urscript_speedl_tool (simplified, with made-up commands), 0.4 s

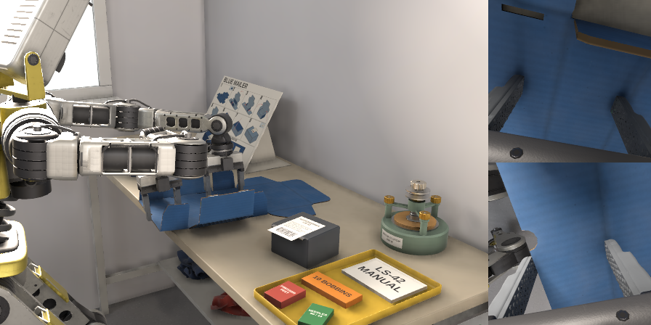R -222 592 1400, 7 100 2, 91 -7 41, 72. L -60 596 1553, 6 99 -13, 92 0 40, 92. Base. Camera 612, 0 31 95, 100 0 0

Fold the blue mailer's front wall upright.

right: speedl(in_tool([0.000, 0.038, -0.076, 0.00, 0.00, 0.00]), a=5)
right: rq_move(92)
left: speedl(in_tool([0.000, 0.000, 0.000, 0.00, 0.00, 0.00]), a=5)
left: rq_move(40)
set_base([0.000, 0.000, 0.000])
